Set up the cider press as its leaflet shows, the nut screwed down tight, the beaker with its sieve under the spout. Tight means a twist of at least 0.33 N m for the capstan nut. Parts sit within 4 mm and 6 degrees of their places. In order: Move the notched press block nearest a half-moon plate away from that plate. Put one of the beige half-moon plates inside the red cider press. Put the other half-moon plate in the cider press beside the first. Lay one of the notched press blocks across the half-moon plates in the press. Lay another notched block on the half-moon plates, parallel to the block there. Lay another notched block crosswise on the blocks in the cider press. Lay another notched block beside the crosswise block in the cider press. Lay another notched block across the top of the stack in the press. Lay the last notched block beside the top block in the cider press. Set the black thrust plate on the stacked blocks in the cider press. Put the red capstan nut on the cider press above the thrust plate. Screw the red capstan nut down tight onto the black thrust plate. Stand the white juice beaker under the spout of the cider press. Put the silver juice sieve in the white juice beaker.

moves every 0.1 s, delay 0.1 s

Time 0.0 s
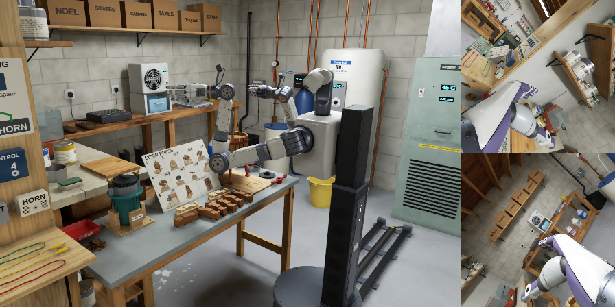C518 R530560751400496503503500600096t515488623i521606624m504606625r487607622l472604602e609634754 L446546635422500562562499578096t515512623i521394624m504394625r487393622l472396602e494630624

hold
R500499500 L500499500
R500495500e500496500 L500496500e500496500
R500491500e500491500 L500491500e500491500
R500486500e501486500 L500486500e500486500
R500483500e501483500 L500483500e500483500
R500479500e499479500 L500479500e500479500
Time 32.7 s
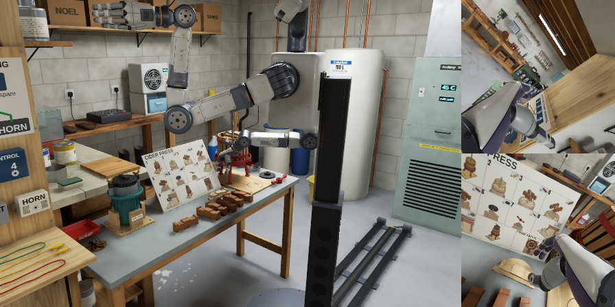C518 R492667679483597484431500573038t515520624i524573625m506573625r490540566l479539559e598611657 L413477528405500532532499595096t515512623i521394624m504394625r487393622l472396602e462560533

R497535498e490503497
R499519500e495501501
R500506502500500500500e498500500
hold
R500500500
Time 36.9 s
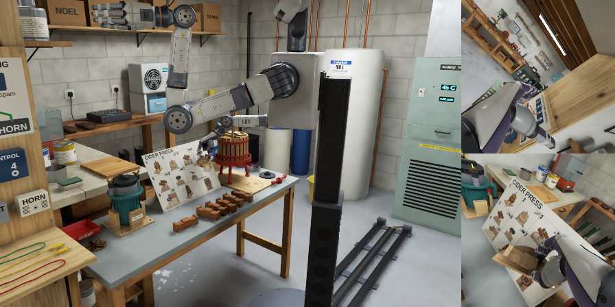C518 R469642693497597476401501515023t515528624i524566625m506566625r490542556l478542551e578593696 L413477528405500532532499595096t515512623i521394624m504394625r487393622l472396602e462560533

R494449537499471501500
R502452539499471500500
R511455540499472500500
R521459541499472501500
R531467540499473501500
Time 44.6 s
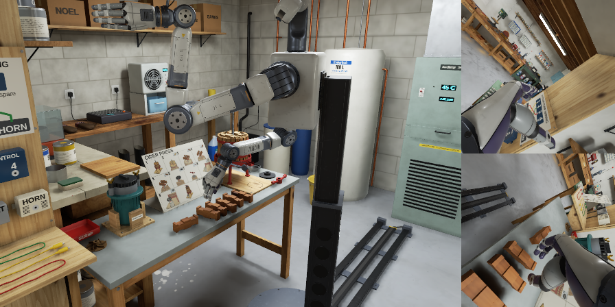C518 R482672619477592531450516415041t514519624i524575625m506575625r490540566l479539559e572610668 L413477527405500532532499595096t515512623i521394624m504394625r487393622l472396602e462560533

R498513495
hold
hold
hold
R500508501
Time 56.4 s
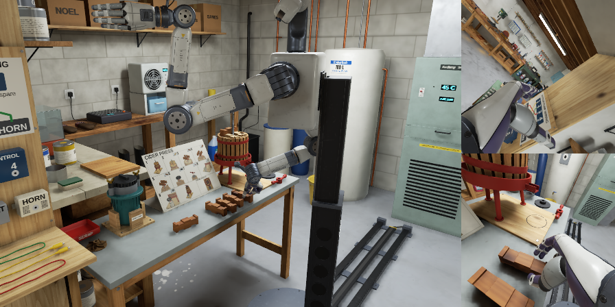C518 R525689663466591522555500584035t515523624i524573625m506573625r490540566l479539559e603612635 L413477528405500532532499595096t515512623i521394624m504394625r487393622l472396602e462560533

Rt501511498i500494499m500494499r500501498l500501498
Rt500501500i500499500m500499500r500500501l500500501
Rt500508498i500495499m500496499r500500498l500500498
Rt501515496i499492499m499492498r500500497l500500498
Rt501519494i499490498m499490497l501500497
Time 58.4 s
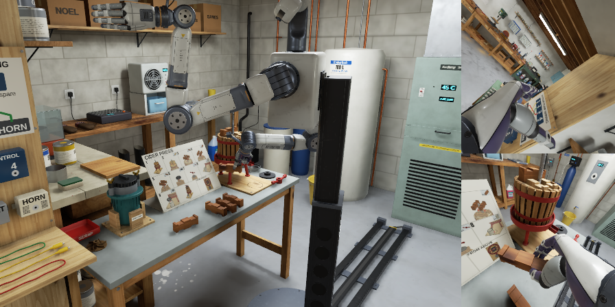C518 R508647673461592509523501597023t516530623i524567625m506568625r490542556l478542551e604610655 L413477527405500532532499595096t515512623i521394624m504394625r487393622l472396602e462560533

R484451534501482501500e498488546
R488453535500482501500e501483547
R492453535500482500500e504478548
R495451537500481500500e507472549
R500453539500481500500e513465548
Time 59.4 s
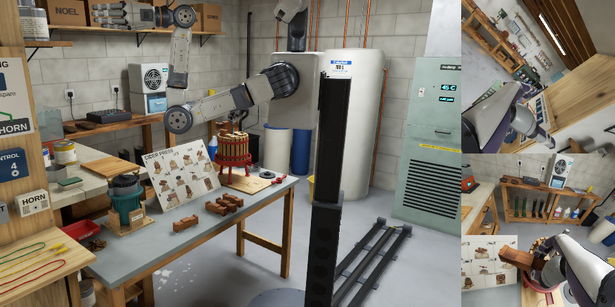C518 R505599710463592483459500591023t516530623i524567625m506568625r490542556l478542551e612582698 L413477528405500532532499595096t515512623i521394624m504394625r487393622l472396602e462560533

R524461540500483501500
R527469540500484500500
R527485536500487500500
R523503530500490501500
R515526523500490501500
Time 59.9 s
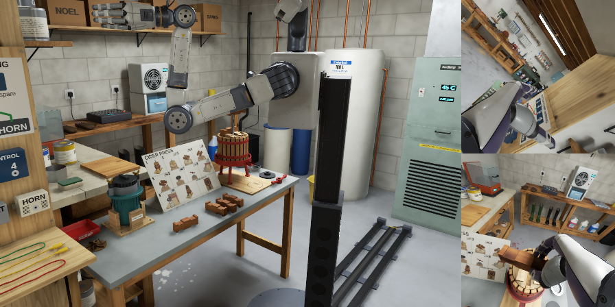C518 R518585731469591474435500576023t516530623i524567625m506568625r490542556l478542551e622571700 L413477528405500532532499595096t515512623i521394624m504394625r487393622l472396602e462560533

R506544516500490500500
R498554510500492499500
R493552506500495500500
R492544504
R494531501
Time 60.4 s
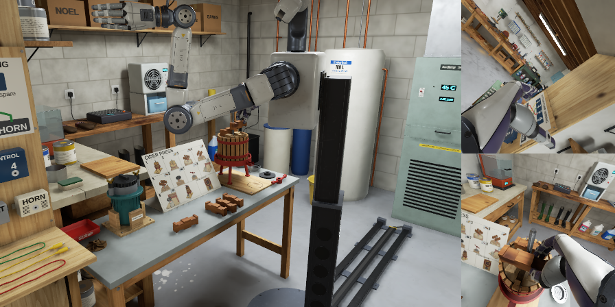C518 R519609737473591469425500566023t516530623i524567625m506568625r490542556l478542551e622576696 L413477528405500532532499595096t515512623i521394624m504394625r487393622l472396602e462560533

R497516500
R500505499
hold
hold
R500500501
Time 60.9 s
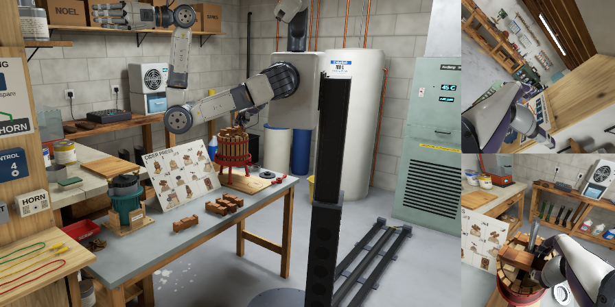C518 R518615737473591469425500566023t516530623i524567625m506568625r490542556l478542551e621579695 L413477527405500532532499595096t515512623i521394624m504394625r487393622l472396602e462560533

R499502502499500501500
R499503502498500501500
R500503501498500501500
R500502500
R500503500
R500505500
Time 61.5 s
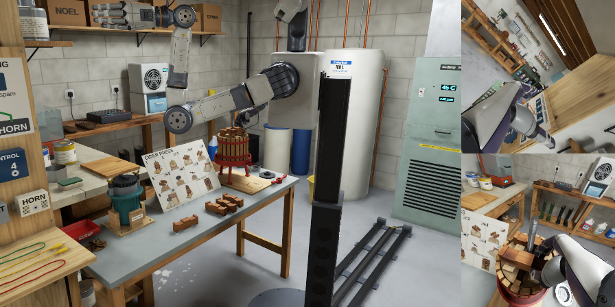C518 R518616738471590467425500566023t516530623i524567625m506568625r490542556l478542551e620579695 L413477528405500532532499595096t515512623i521394624m504394625r487393622l472396602e462560533

R500506500
R500505500
R501505500
R501506500
hold
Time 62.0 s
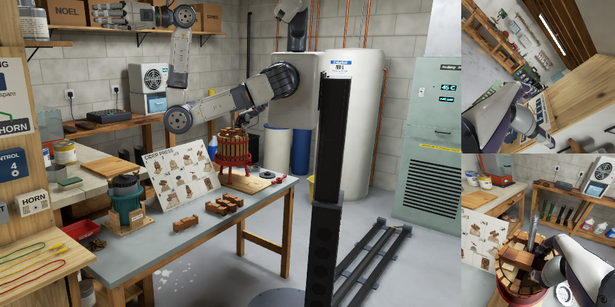C518 R518619738471590467425500566023t516530623i524568625m506568625r490542556l478542551e620580694 L413477527405500532532499595096t515512623i521394624m504394625r487393622l472396602e462560533

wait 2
Rt501510497i499495499m500495499
Rt499500500i500499500m500499500
Rt500498500i500502500m500502500
Rt500496500i500504500m500504500
Ri500504500m500504500
Rt500496500i500502500m500502500
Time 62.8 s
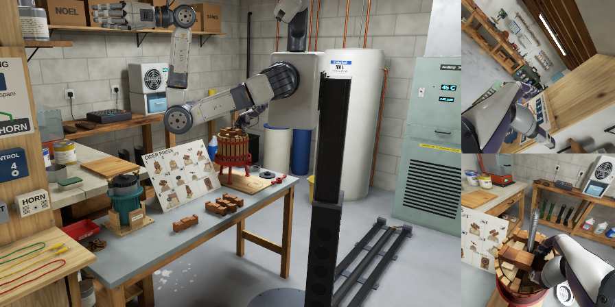C518 R518620738471590467425500566028t516527624i524570625m506570625r490542556l478542551e620580694 L413477527405500532532499595096t515512623i521394624m504394625r487393622l472396602e462560533

Rt500496500r500499504l500500503
Rl501498505
R501492502r501498504l501497504
R505479506t500498500i500501500r500499505l501498504
R514468513t500487501i500512501m500512501l500499504
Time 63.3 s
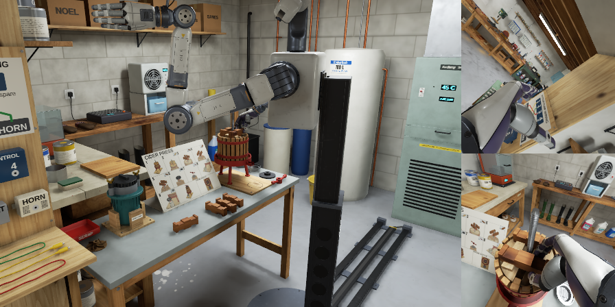C518 R518617739471590467425500566035t515522624i524572625m506572625r490540561l479539556e621579695 L413477528405500532532499595096t515512623i521394624m504394625r487393622l472396602e462560533

R527463520r500501503l500500502
R538464526m500509500r500500502l500500502
R545470530
R543476528
R534479523
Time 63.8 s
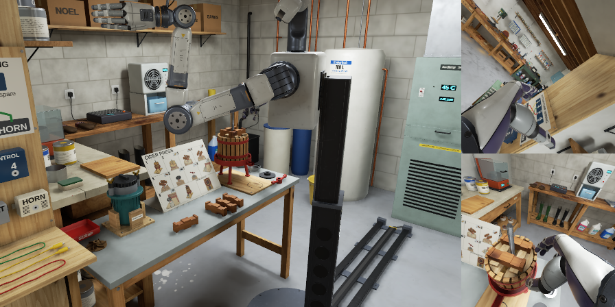C518 R536600751471590468425500566060t515509625i524584626m506584625r490540566l478539560e626573695 L413477527405500532532499595096t515512623i521394624m504394625r487393622l472396602e462560533

R521485514i500500499
R508493506
hold
hold
hold
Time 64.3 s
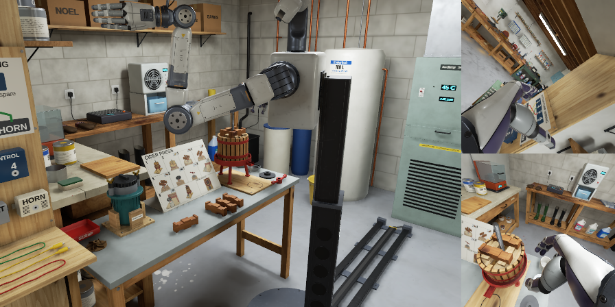C518 R543595757471590467425500566060t515509625i524584625m506584625r490540566l478539560e626572696 L413477527405500532532499595096t515512623i521394624m504394625r487393622l472396602e462560533

B501503496
B504511484
B509523467
B512535451
B513544440
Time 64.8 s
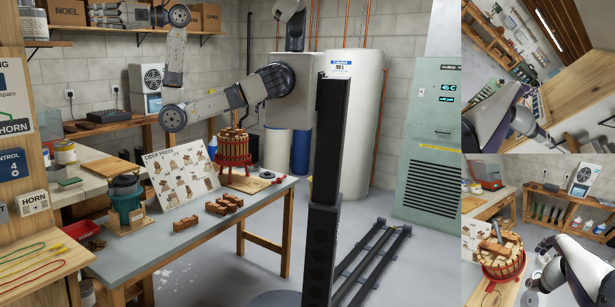C518 R554595753468590470431500573060t515509625i524584625m506584625r490540566l478539560e631572684 L404477537408500540540499592096t515512623i521394624m504394625r487393622l472396602e452560536

B513549435
B511548435
B508544440
B504535452
B501524467
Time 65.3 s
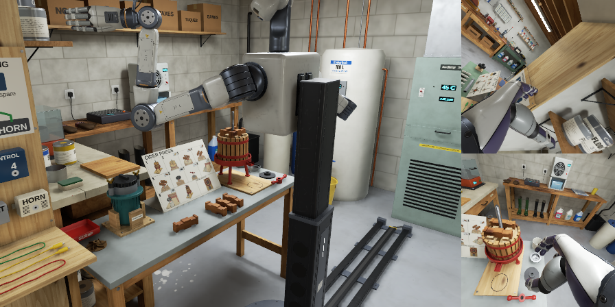C518 R576594733463590478448500585060t515509625i524584625m506584625r490540566l478539560e637572654 L383477553419500558558499581096t515512623i521394624m504394625r487393622l472396602e434560544

B500511485
hold
hold
hold
hold
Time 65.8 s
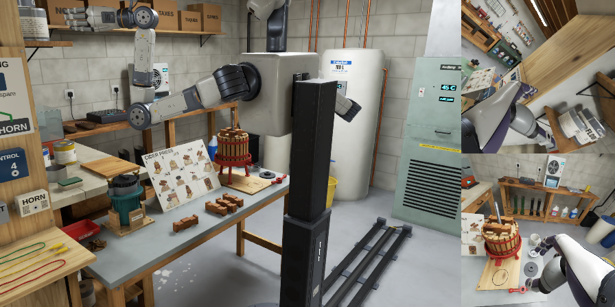C518 R581595730462590479452500588060t515509625i524584625m506584625r490540566l478539560e639572645 L382477557421500562562499579096t515512623i521394624m504394625r487393622l472396602e430560546

hold
hold
hold
hold
hold
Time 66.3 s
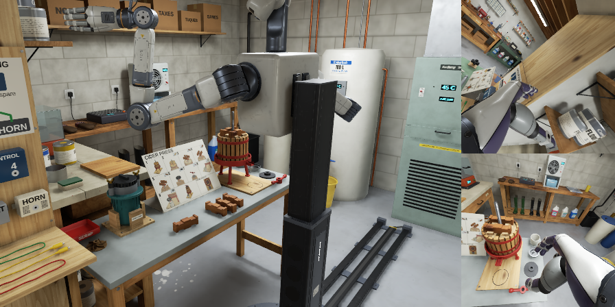C518 R581595729462590479452500587060t515509625i524584625m506584625r490540566l478539560e639572645 L382477557421500562562499579096t515512623i521394624m504394625r487393622l472396602e430560546

hold
R492506491500497499500t500505500i500494500m500495500
R483513482501493497500
R473520472502489496500i500495500m500495500
R467523466503486495500t500504500i500496500m500495500
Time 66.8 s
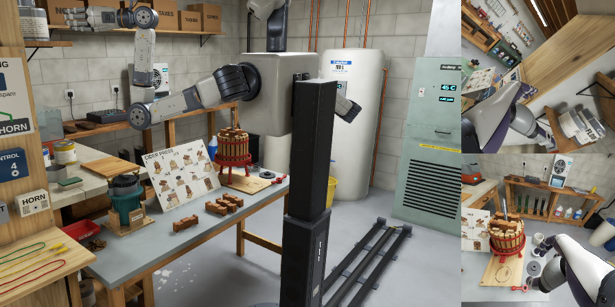C518 R576599724466591477446501584051t515513625i524579625m506580625r490540566l478539560e639573643 L382477557421500562562499579096t515512623i521394624m504394625r487393622l472396602e430560546

R464525463503483494500t500504500m500495500
R462525461504481493500t499504500m500497500e501500498
R462525461505479493500t500503499i500498500m500498499l500500499e501498502
R461525460505478493500t500510499i499494500m500495499r500501498l500500498e498498506
R462524460506478494500t500503500i500499500m500498500r500501500l501500500e496498509
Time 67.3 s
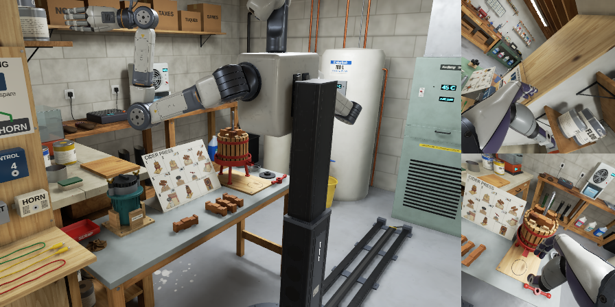C518 R555614701488597477418504558038t515520624i523573625m506573625r490540565l478539559e639575642 L382477557421500561561499579096t515512623i521394624m504394625r487393622l472396602e430560546

R462523460507477494500t500498500i500502500m500502500r500500501e494498512
R462524459508475494500e491499516
R462524459509475495500t500497500m500502500
R462525459509475497500
R462525458510474497500
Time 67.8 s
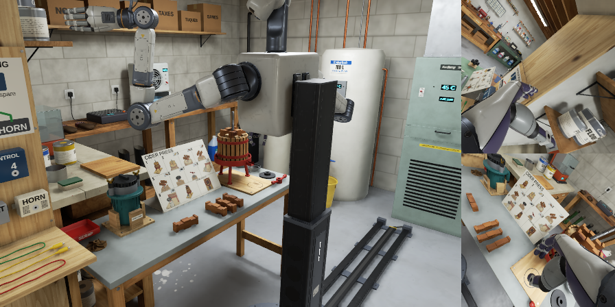C518 R538625682505599489403507521041t515519624i524575625m506575625r490540566l479539560e635574649 L382477557421500561561499579096t515512623i521394624m504394625r487393622l472396602e430560546

R463525459510475498500
R463526459510475499500e471529503
R464526459510475500500e469532497
R464526458510475501500e468531493
R465527459510476501500
